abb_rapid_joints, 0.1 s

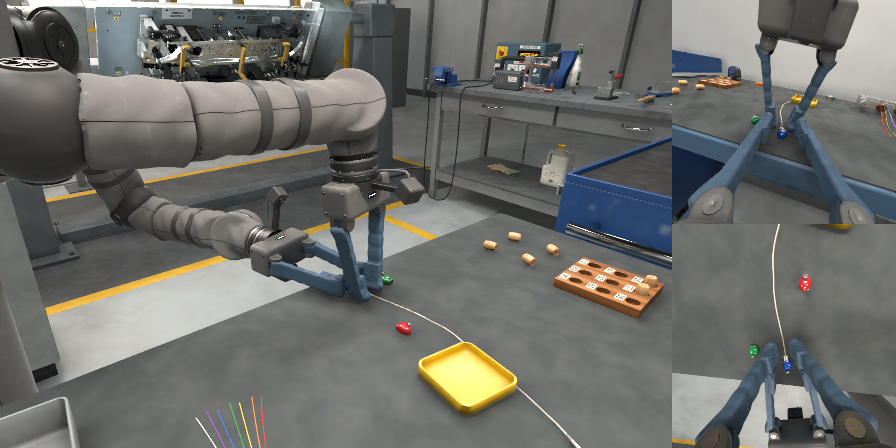R joints 82 -13 -88 42 -136 102 50, 625 123 15, 11 -3 -99, -42 -91 -2, 17. L joints -1 24 -20 108 -147 10 -15, 594 137 17, 89 -45 0, -45 -89 0, 34. Camera 711 -444 359, -20 90 -40, 98 22 0
T_ROB_R: MoveAbsJ [81.8,-13.3,-88.3,42.4,-135.9,101.8,49.7], vmax, fine, tool0;
T_ROB_R: g_MoveTo 17.3;
T_ROB_L: MoveAbsJ [-0.7,23.8,-19.7,108.3,-147.4,9.7,-14.9], vmax, fine, tool0;
T_ROB_L: g_MoveTo 34.2;

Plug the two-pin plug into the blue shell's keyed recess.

T_ROB_R: MoveAbsJ [82.8,-13.2,-88.2,42.2,-135.5,102.6,48.9], vmax, fine, tool0;
T_ROB_R: g_MoveTo 18.0;
T_ROB_L: MoveAbsJ [-2.3,23.8,-18.0,110.4,-145.0,11.0,-18.3], vmax, fine, tool0;
